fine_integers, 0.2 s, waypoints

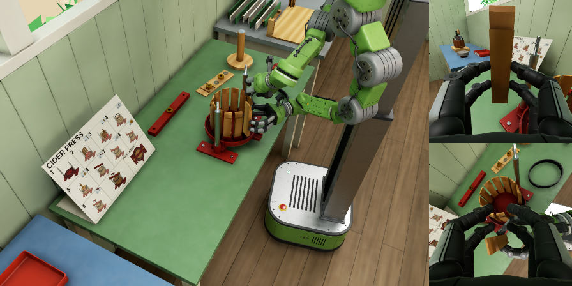R 355 218 356, 45 -51 -74, -88 -41 -25, 20, tips 18 -18 147, 18 18 147, -18 19 147, -18 -18 147. L 356 265 236, 77 64 1, 64 -77 0, 27, tips 18 21 146, 18 -22 146, -18 -22 146, -18 22 146. Base. Camera 224 1303 1228, 17 -66 -73, -97 -26 0
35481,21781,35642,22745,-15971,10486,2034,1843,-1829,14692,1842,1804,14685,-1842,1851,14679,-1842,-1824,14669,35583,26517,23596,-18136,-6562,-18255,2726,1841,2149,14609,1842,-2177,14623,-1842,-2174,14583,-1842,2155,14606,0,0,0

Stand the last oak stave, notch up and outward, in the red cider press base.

35944,26271,35781,24603,-12804,8582,2052,1843,-1827,14696,1842,1835,14694,-1842,1814,14692,-1842,-1898,14666,35595,26509,23579,-18120,-6551,-18262,1270,1842,1384,14377,1842,-936,14238,-1842,-1001,14245,-1842,955,14258,2,1,2
